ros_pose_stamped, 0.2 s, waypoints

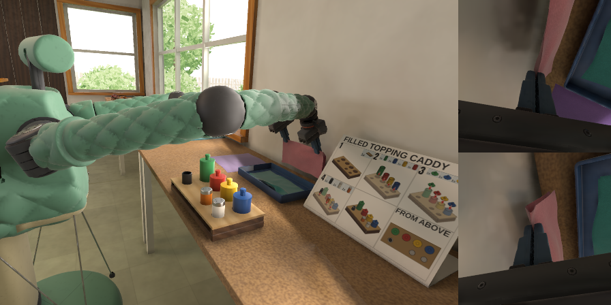R 1033 -383 950, 49 0 -87, -87 -1 -49, 2. L 1031 -185 950, 49 1 -87, -87 0 -49, 2. Base. Camera 216 -1124 1235, 46 84 -29, 89 -46 5
right_pose: {position: {x: 1.0333, y: -0.3828, z: 0.9504}, orientation: {x: -0.687, y: 0.681, z: -0.180, w: 0.179}}
right_gripper: {position: 0.0020}
left_pose: {position: {x: 1.0313, y: -0.1850, z: 0.9502}, orientation: {x: -0.683, y: 0.685, z: -0.178, w: 0.182}}
left_gripper: {position: 0.0020}
base: {forward: 0.0000, left: 0.0000, turn_left: 0.000}

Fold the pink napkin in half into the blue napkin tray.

right_pose: {position: {x: 1.0359, y: -0.3844, z: 0.9492}, orientation: {x: -0.686, y: 0.681, z: -0.182, w: 0.181}}
right_gripper: {position: 0.0000}
left_pose: {position: {x: 1.0350, y: -0.1863, z: 0.9493}, orientation: {x: -0.683, y: 0.684, z: -0.180, w: 0.183}}
left_gripper: {position: 0.0000}
